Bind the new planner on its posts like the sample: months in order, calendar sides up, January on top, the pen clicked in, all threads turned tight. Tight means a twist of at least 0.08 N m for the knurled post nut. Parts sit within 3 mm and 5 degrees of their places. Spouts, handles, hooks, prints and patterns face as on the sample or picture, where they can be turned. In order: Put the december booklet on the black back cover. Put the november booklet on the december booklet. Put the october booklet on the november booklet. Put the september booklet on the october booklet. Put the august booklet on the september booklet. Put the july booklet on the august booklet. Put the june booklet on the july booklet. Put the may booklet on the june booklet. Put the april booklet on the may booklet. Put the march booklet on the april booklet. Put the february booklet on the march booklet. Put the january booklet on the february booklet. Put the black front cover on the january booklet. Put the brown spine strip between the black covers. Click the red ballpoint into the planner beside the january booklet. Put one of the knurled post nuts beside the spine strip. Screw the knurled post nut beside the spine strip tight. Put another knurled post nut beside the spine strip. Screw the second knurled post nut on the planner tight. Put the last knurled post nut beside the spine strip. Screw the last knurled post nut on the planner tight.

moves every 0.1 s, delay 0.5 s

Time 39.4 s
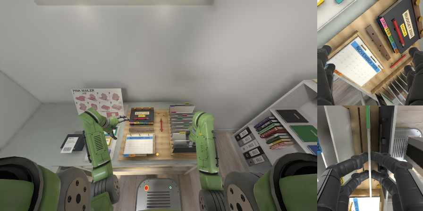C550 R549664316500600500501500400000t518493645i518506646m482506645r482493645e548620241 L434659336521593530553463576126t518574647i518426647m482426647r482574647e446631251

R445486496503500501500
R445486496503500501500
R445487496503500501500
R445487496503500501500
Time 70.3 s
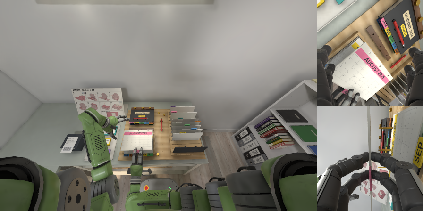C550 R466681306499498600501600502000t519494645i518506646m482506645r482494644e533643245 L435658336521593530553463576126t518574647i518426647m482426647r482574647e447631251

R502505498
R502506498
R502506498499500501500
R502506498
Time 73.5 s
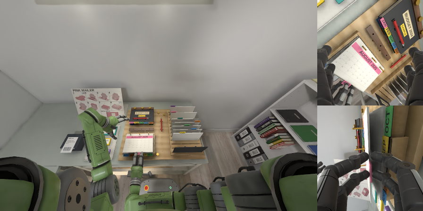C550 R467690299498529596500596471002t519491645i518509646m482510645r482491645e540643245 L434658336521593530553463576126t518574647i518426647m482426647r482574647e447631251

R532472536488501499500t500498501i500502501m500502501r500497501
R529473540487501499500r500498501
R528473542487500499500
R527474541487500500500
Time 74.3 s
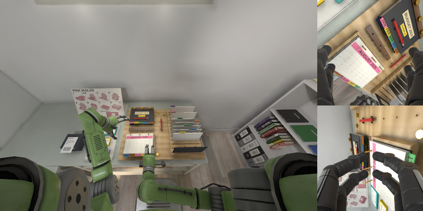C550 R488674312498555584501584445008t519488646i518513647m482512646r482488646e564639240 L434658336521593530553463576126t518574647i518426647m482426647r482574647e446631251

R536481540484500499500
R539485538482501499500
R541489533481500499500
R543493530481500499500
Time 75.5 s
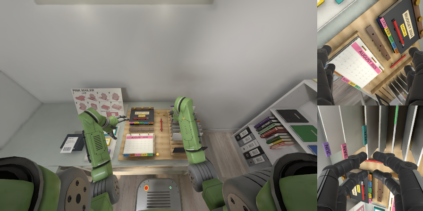C550 R533656355499597525502525403009t519488646i518513647m482512646r482488647e545624272 L434658336521593530553463576126t518574647i518426647m482426647r482574647e447631251

R507509496
hold
hold
hold
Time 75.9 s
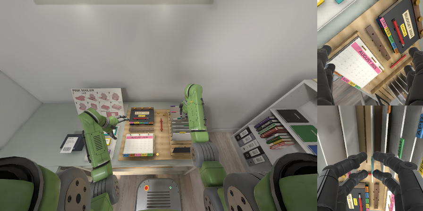C550 R546659361499600505502505400009t519488646i518513647m482512646r482488647e548617283 L434658336521593530553463576126t518574647i518426647m482426647r482574647e447631250

hold
hold
R500508500500501500500
R500515500
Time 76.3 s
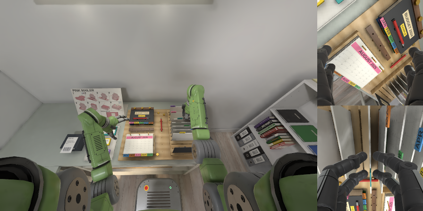C550 R550663360500600500502500400009t519488646i518513647m482512646r482488647e549617285 L434658336521593530553463576126t518574647i518426647m482426647r482574647e447631250

R500517499
R500514499500500500500
R500512499
R500510499
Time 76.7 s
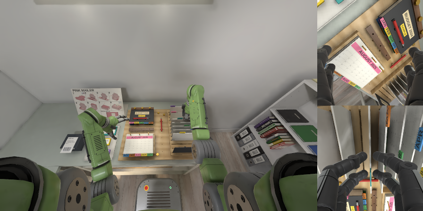C550 R550663360500600500502500400009t519488646i518513647m482512646r482488647e549618285 L434658336521593530553463576126t518574647i518426647m482426647r482574647e447631250

hold
hold
R500501498t500502500i500497500m500498500r500503500
Rt500504500i500495500m500495500r500505500
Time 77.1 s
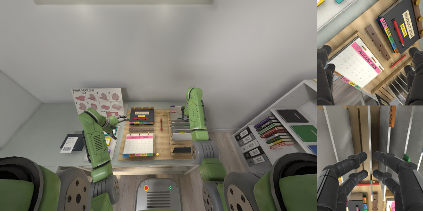C550 R550670361500600500501500400009t519488646i518513647m482512646r482488647e549621285 L434658336521593530553463576126t518574647i518426647m482426647r482574647e447631250

Rt500504500
Rt500504500i500495500m500496500r500505500
Rt500500499i500498499m500499499r500502499
Rt500513494i500481490m500481490r500519490
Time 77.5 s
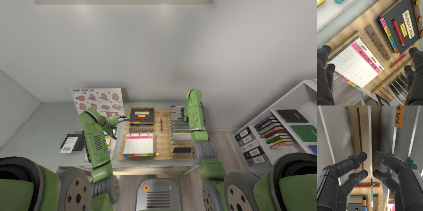C550 R550672361500600500501500400007t519488646i518511647m482511646r482488647e549621285 L434658336521593530553463576126t518574647i518426647m482426647r482574647e447631250

Rt500524485i500465475m500465476r500535476
Rt500532478i500457464m500457465r500544464
Rm500458466
Ri500458466r500542466
Rt500529480
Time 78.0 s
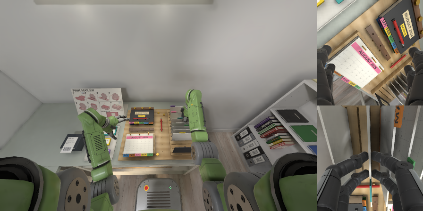C550 R550672361500600500501500400001t519491646i518508647m482508647r482492647e549622284 L434658336521593530553463576126t518574647i518426647m482426647r482574647e447631251

R500498499
hold
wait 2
R500488499
R498477499
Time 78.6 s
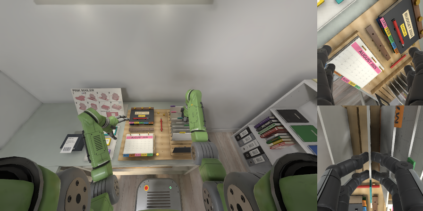C550 R550672361500600500501500400000t519494645i518506645m482506645r482494645e549622284 L434658336521593530553463576126t518574647i518426647m482426647r482574647e447631250

R492470498
R483469497501500500500
R468473497502500500500
R455479497503500500500
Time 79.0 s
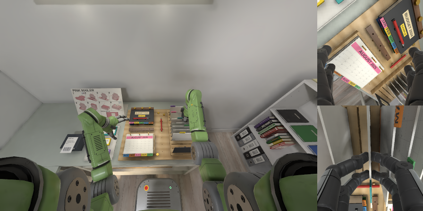C550 R550671360500600500501500400000t519494645i518506645m482506645r482494645e549621284 L434658336521593530553463576126t518574647i518426647m482426647r482574647e447631250

R447482496503500500500
R446483496503500501500
R446483496503500501500
R447483496503500501500
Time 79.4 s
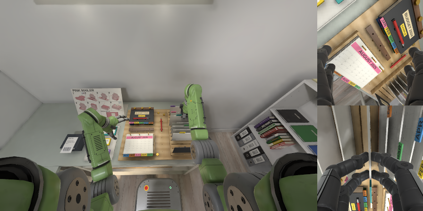C550 R545660360500600501501501400000t519494645i518506645m482506645r482494645e547617285 L434658336521593530553463576126t518574647i518426647m482426647r482574647e446631250

R447482496503500500500
R447483496504500500500
R446483495504500501500
R448485494505500501500
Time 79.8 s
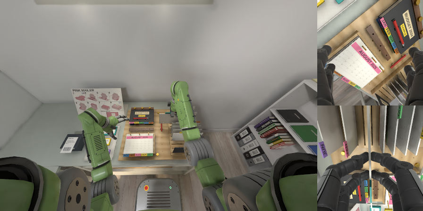C550 R521652359500600506501506400000t519494645i518506645m482506645r482494645e538615284 L434658336521593530553463576126t518574647i518426647m482426647r482574647e447631250

R460493490511500501500e485506488
R473502485516500501500
R486509482519500501500
R494511482520500501500
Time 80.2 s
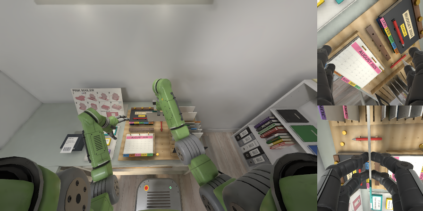C550 R498645358501599511501511401000t519494645i518506645m482506645r482494645e528612286 L434658336521593530553463576126t518574647i518426647m482426647r482574647e447631250

R498514482520500501500
R498515483519500500500
R498516481519500500500
R497516479520500500500
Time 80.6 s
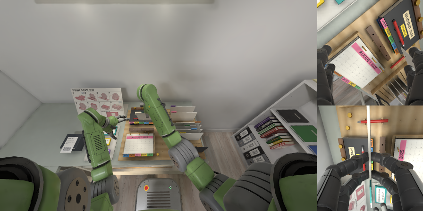C550 R485644353500595531501531405000t519494645i518506645m482506645r482494645e525618277 L435658336521593530553463576126t518574647i518426647m482426647r482574647e447630250

R498516476520500500500
R498516474520500500500
R499518470520500501500
R499519467520500501500
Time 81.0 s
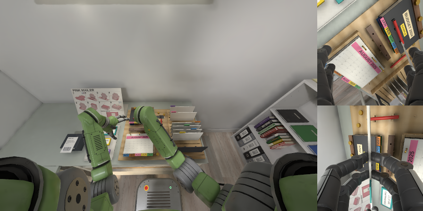C550 R483650347500583556501556417000t519494645i518506645m482506645r482494645e532631262 L434658336521593530553463576126t518574647i518426647m482426647r482574647e447630251

R499520465519500501500
R499520463519500500500
R499521461520500500500
R498521461520500500500
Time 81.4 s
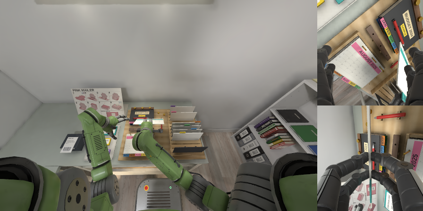C550 R482657337500563578501578437000t519494645i518506645m482506645r482494645e544638248 L434658336521593530553463576126t518574647i518426647m482426647r482574647e447630251

R492521463519500501500
R483521467519500501500
R471521476517500500500
R463519484515500500500
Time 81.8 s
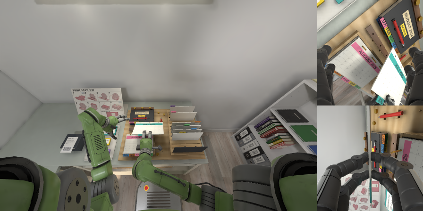C550 R481664324500542591501591458000t519494645i518506645m482506645r482494645e553640243 L434658336521593530553463576126t518574647i518426647m482426647r482574647e447630251

R464515491511500500500
R472513494508500499500
R485514497
R495514498501500500500
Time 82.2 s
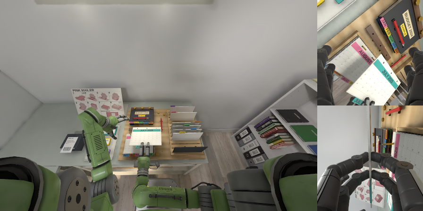C550 R474673309499512599500599488000t519494645i518506645m482506645r482494645e548643245 L434658336521593530553463576126t518574647i518426647m482426647r482574647e446630251

R501509499
hold
hold
hold
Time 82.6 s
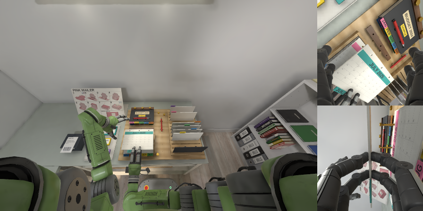C550 R463679306499499600501600501000t519494645i518506645m482506645r482494645e531643245 L435658336521593530553463576126t518574647i518426647m482426647r482574647e447630251

R501502500
R501504499
R501506499501499500500
R502506498
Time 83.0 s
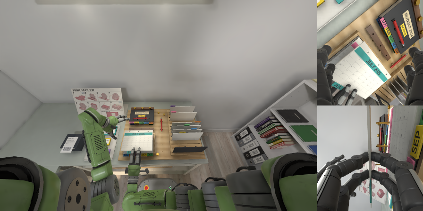C550 R462682306499499600501600501000t519494645i518506645m482506645r482494645e529643245 L434658336521593530553463576126t518574647i518426647m482426647r482574647e447630251

R502506499
R501505499
R501505499499500501500
R501505499
